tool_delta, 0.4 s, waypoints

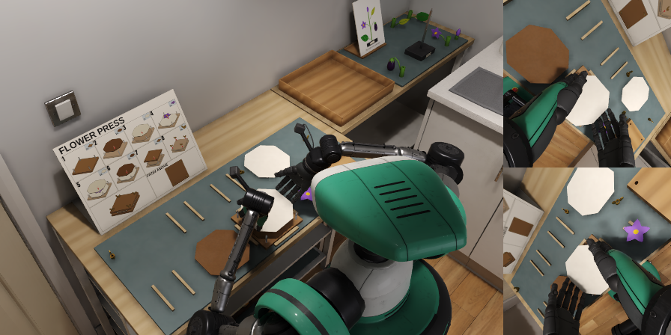R 59 1035 914, -79 42 -45, 9 80 59, 29, tips 55 104 74, 27 143 97, 5 153 103, -18 143 98, -39 121 87. L 42 1036 893, 52 43 74, 59 -80 5, 30, tips 56 -104 74, 27 -143 97, 4 -155 100, -18 -147 96, -40 -120 88. Base. Camera 1173, 0 71 70, 100 0 0

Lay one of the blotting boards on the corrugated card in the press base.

R490515512496499500499t500500500i500500500m499503495r500500501l499502497 L491484510503498501499t500500500i500500500m501502501r500501502l499497497
